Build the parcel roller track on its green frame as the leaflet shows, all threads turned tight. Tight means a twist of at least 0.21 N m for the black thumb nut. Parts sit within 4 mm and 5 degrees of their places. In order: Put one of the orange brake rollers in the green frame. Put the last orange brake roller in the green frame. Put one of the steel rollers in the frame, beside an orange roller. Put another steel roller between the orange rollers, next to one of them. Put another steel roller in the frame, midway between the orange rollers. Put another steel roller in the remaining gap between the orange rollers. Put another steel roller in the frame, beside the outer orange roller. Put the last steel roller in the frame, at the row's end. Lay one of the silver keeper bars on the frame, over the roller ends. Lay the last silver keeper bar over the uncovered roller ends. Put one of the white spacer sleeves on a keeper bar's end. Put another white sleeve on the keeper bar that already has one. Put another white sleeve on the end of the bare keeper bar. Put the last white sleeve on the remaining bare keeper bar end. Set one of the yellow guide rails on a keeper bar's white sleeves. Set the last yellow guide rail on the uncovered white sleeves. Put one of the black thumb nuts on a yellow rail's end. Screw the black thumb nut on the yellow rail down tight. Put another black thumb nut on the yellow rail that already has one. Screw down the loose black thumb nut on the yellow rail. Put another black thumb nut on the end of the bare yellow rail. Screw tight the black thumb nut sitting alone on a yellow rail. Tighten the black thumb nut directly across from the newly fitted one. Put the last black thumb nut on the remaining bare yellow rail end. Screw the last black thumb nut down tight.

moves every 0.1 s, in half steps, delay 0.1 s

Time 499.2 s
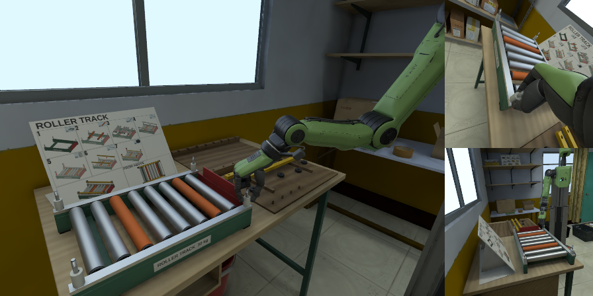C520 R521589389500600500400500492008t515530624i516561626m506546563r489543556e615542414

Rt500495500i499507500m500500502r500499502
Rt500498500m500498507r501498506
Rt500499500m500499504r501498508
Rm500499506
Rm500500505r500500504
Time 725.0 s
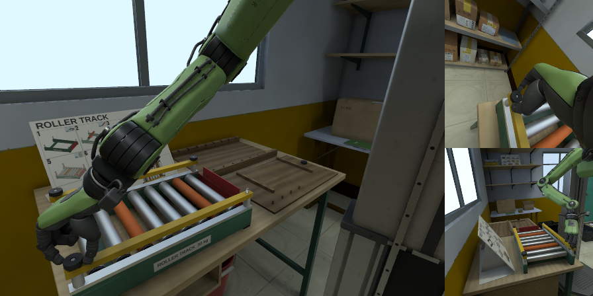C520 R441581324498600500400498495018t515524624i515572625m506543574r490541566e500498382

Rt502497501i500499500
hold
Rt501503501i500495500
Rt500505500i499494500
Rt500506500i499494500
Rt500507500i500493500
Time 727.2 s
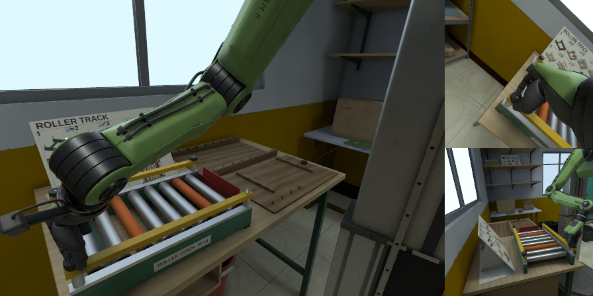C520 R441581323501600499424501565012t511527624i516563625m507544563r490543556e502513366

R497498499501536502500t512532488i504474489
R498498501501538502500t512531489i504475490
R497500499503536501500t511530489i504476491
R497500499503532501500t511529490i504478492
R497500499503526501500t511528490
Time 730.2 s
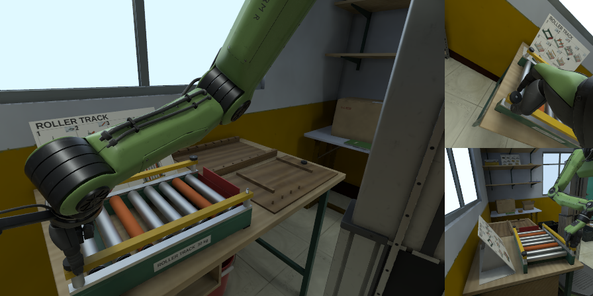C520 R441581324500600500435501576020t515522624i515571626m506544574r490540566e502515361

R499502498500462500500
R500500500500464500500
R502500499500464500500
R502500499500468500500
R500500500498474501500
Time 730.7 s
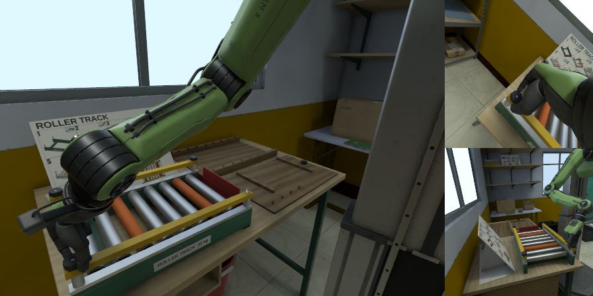C520 R441581323501600500413501549020t515522624i515571626m506544574r490540566e503510369

R500500500498484501500
R500500500
hold
Rt501505500i500495500
Ri500494500
Rt500505500i500494500
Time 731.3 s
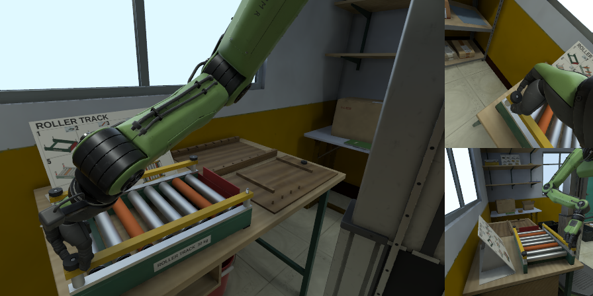C520 R441581323500600500409501541019t515523624i515570626m506544574r490540566e503508373

Rt500501500i500498500
Rt501512497i502487496m500500499r500500499
Rt502524492i504476491m500500497r500500497
R502500499500502500500t503533487i505468486
R501500497500512500500m500500497r500500497
R498498496500522500500t504533487i505467485m500500497r500500497
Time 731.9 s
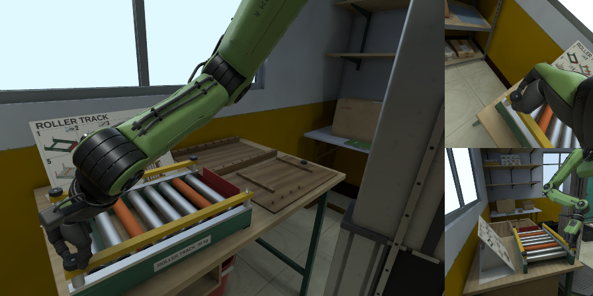C520 R441581324501600500409501543011t515528624i516565625m506544571r490540563e503508373

R498498496500528500500t504534485i505466483m500500497
R498500496500532500500t506535485i506467484m500500497r500500497
R498498496500534500500t507531487i505471487m500500497
R499498498500534500500t510534485i506468485m500500497r500501497
R499498498500534500500t511533486i505470486m500500497
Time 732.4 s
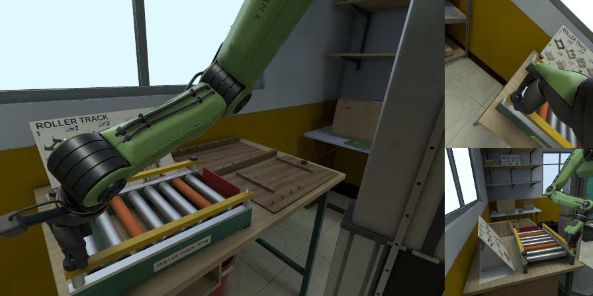C520 R441581323501600499425501566010t509529624i516564625m506544566r490541559e502512366

R498498496500534500500t512532487i505470487r500501498
R498498496501534502500t513531488i505472488m500501498r500501498
R496498497503534501500t514530488
R495498496503534501500t516529488i504473488r500501499
R497498495504534503500t517529489i505475490
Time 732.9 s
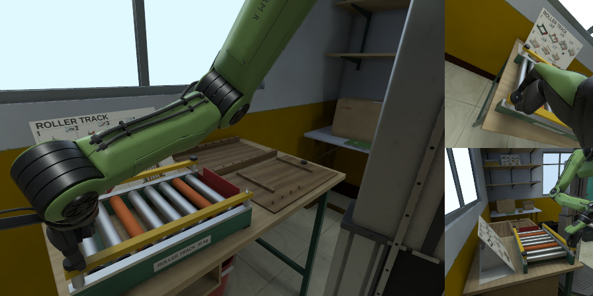C520 R441581324500600500449500586010t507529623i515563625m506545563r490542556e501516358

R498498496504536503500t517528490i504477491
R496498497504534503500t518528490
R495498496504530503500t518527490i504478491
R495498496504526503500t519527490
R494498497503516501500i504478492
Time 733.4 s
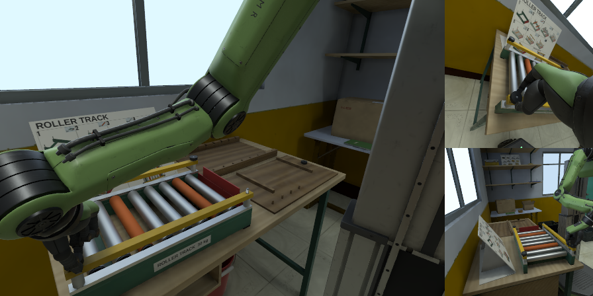C520 R441581323499600504475496597010t507529623i515563625m506545563r490543555e498519350

hold
Rt521528490i503477491
hold
R497502499500500500500
hold
R497500499t520528489i504478491
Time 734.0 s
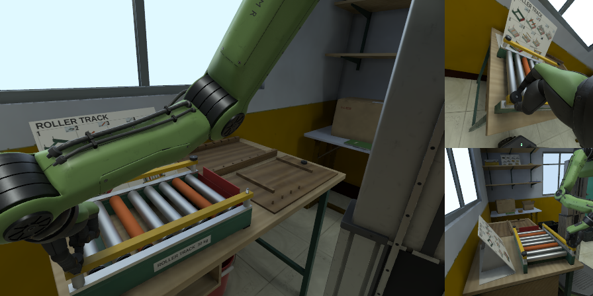C520 R442581323500600505478495598010t508529623i515563625m506545563r490543555e498519348

hold
Rt514524492i502481493
Rt507510498i500492498
Rt499499500i499500500
Rt501498500i500502500
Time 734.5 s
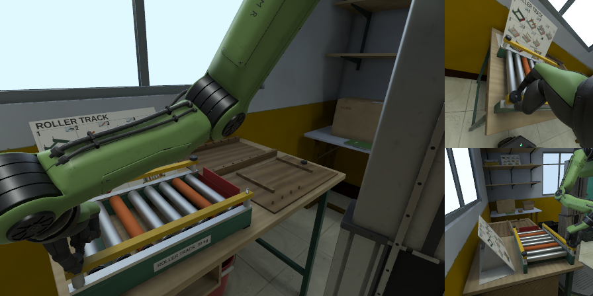C520 R442581323500600505478495597010t508529623i516564625m506545563r490543555e498519348

Rt502497500i500502500
Rt502496500i500503500
Rt504495501i499505500m500499504r500499504
Rt505497501i499504500m500498507r500499505
Rt505499501m500498507r500499505
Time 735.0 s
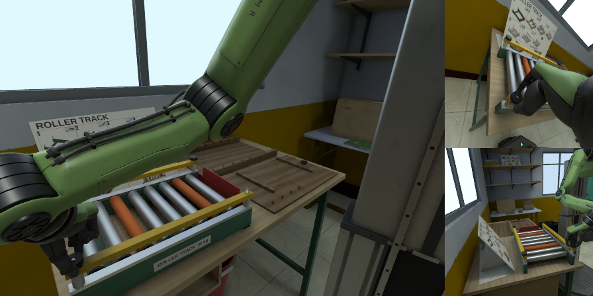C520 R441581323499600505479495598018t509523624i515569625m506544564r490543556e498519348

Rm500500506r500499505
Rm500500502r500499505
Rm500500502r500499504
Rm500500502
Rt501500500
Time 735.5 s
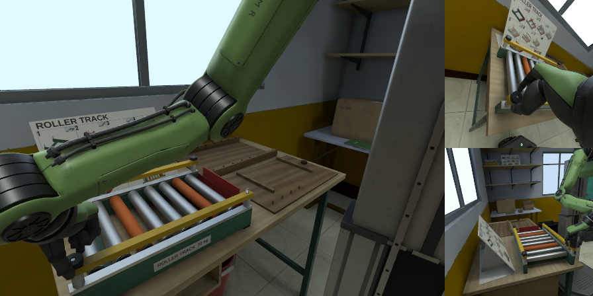C520 R441581323499600505479495598020t514522625i515571625m507542572r490540565e498519348

R503500501498494501500
R503498501497484499500m500501501
R501498502497476499500
R500498500495470498500
R500500500495466498500
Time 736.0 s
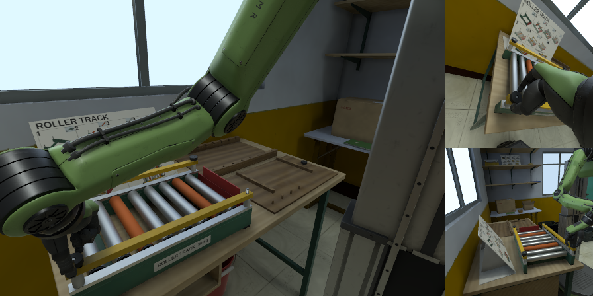C520 R441581324499600503466497594020t515522625i515571625m507543574r490540566e499518351

R500500500496464497500
R500500500497464499500
R499500498497466499500
R499500498497466499500
R500500500497466499500
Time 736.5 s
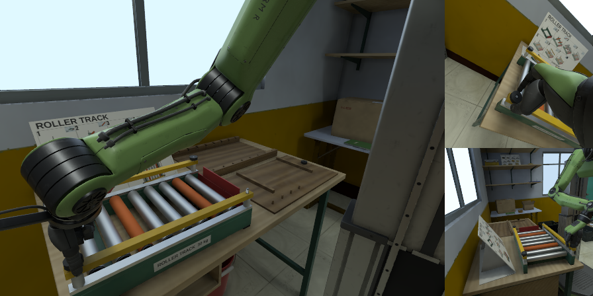C520 R441581323501600500437501578020t515522625i515571625m507543574r490540566e501515360

R500500500500466500500
R500500500500464500500
R500500500500464500500
R502500499500466500500
R501500497500466500500
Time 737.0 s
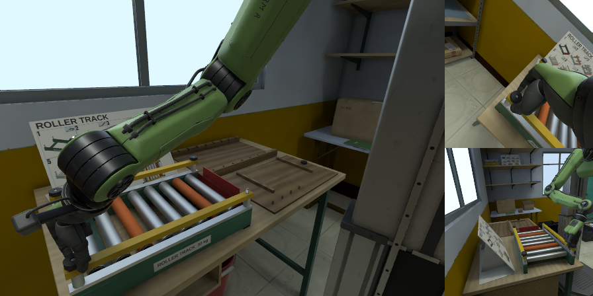C520 R441581324501600500415501553020t515522625i515571625m507543574r490540566e503511369

R501500497500466500500
R500500500499470503500
R500500500499474503500
R502500499500484500500
hold
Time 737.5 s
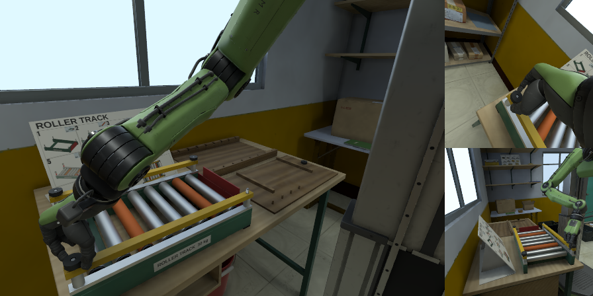C520 R441581323500600500404500527020t515522625i515571625m507543574r490540566e502506375

hold
Rt500503500i500497500
Rt500511500i501489500
Rt501508499i501493499
Rt502519494i503482494m500500497r500500498
Rt503530487i505470487r500500497
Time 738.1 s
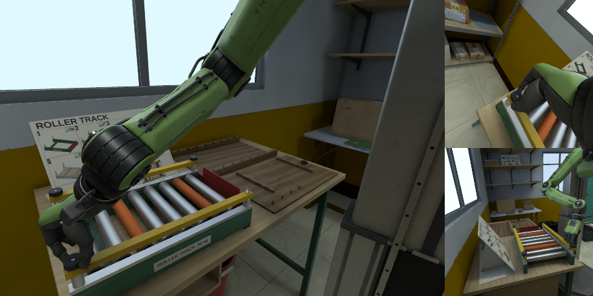C520 R441581323500600500404500526013t515527625i515567626m507543574r490540566e502505376

Rt503534485i505467485m500500497r500500497
Rt503535485i506466484m500500497r500500497
R499500498500508500500t503534485m500500497r500500497
R499500498500520500500m500500497r500500497
R499500498499530498500i506467485m500500497r500500497
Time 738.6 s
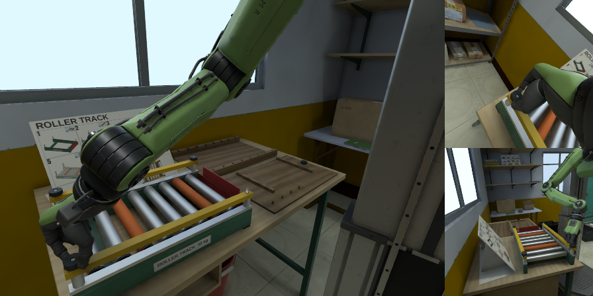C520 R441581323500600500405500531011t515529624i515565625m507544569r490540560e503506375

R499500498499534498500
R500498500500534500500m500500497r500501498
R500500500500534500500
R500500500500534500500t510534485m500501498r500501499
R500498500502534499500
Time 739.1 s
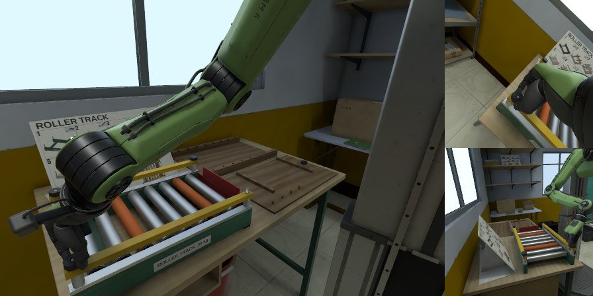C520 R441581323501600499419501559010t509529623i517564625m507544564r490541557e503511368

R500500500502536499500t513535485m500501498r499501499
R500500500500536500500
R503498501501534502500t517535485i504469485r500501499
R503498501503536501500
R503498501503536501500t520534485i503471486
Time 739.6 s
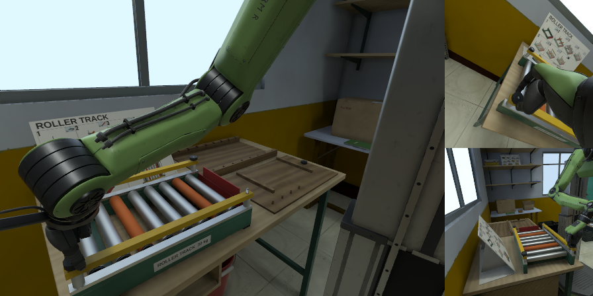C520 R440581323500600499442500581009t505530623i518563625m507545562r490543556e501515360

R504498500503534501500
R504498500503532501500t523534485i503473487
R503498501504528500500
R503498501503518501500t524535484i503471486
hold
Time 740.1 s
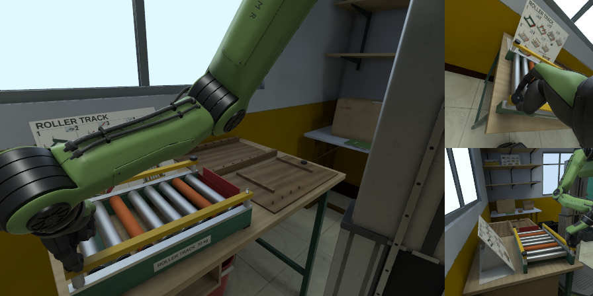C520 R440581323499600502466498594009t504530623i518562625m507545562r490543556e499518352

R502498499500504500500t525536484i503472487
hold
Rt522531488i503476490
Rt510513498i500490497
Rt499499500i498501500
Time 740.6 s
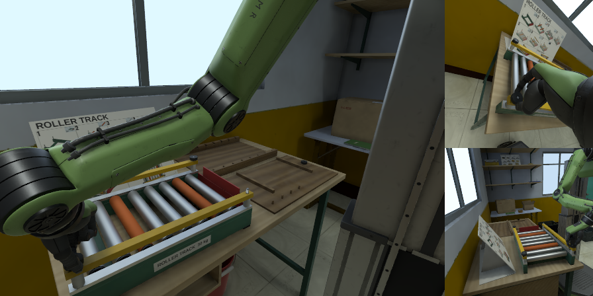C520 R441581323499600503467497594009t507529623i523562625m507545562r490543556e499518351

R496500497t497497500i495502500
Rt500497500i499502500
Rt501496500i499504500
Rt505493500i498507500m500499504r500499504
Rt508496501i497507500m500499506r500498506
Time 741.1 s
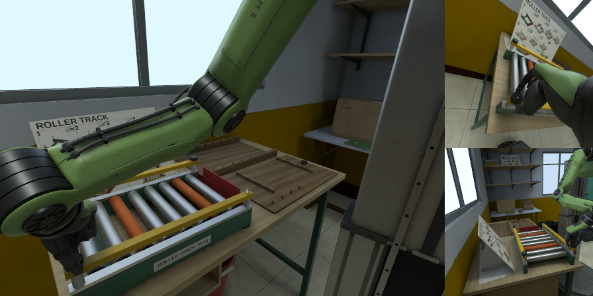C520 R441581323499600502468497595017t504524623i518567625m507545562r490543556e499518351

Rt508499501i498503500m499500507r500497507
Rt506501501i499499500m499500506r500499505
Rm500500505r500500504
Rt502501500m500500502
Rm500500502
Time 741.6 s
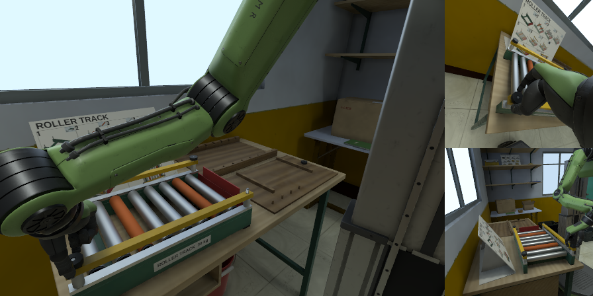C520 R441581323499600502468497595020t514522624i516571625m506544572r490540565e499518351

R500498500m500500502
R500484500503500501500i499500500
R500468500t500497500i499503500
R490466498503490501500
R478474496500480500500i500502500
R469488494499472498500
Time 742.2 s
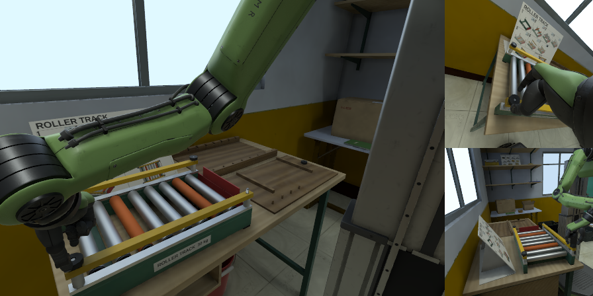C520 R440576323498600504465495594023t514521624i515573625m506544574r490540566e498517353

R466500491497470499500
R466502491497468499500
R468502492498466501500
R470500491498468501500
R470500491498468501500
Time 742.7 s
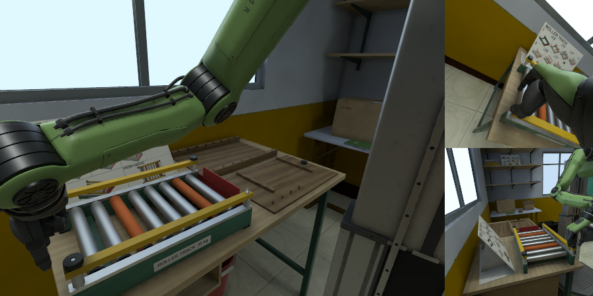C520 R431575321498600502440497580024t514520624i515574625m506544574r490540566e495514355

R471500488499468503500
R471498488501468502500
R472496490502468504500
R472496490502468504500
R475494491502468504500
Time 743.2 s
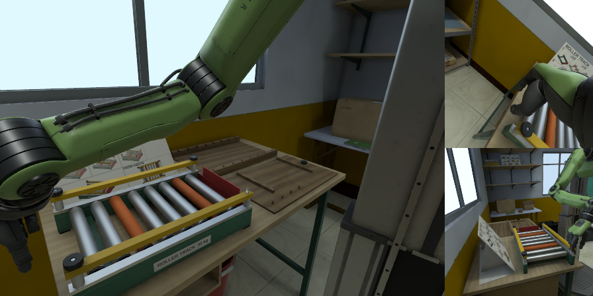C520 R423574318496600502419496558024t514520624i515574625m506544574r490540566e493512358

R476494490503468505500
R479494491502474504500
R485496492502480504500
R490496494501486502500
hold
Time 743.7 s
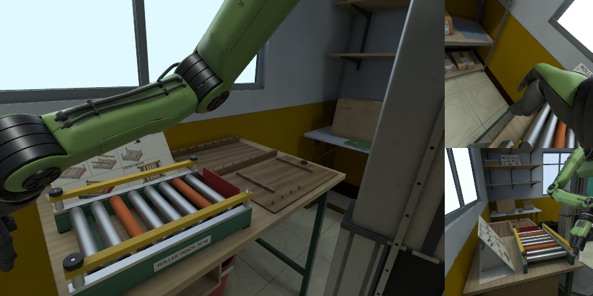C520 R417573315492600503407492535024t514520624i515574625m506544574r490540566e492510360

R500498500500500500500
hold
hold
B503500495
B511500485
B520499471
